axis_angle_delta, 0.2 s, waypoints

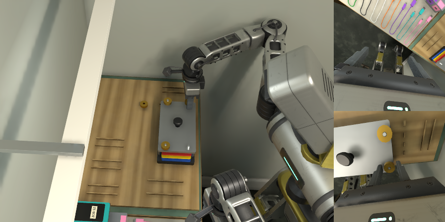R 207 -471 921, 0 0 -100, -24 -97 0, 38. L 347 75 1076, 0 0 -100, 0 -100 0, 110. Base. Camera 655 486 2103, -23 -60 -76, -95 31 4

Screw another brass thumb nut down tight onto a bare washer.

right position: 0.0 0.0 0.0; rotation: 0.09 0.17 0.98 2.5; gripper: 0.0
left position: 0.0 0.0 0.0
base: 0.0 0.0 0.0
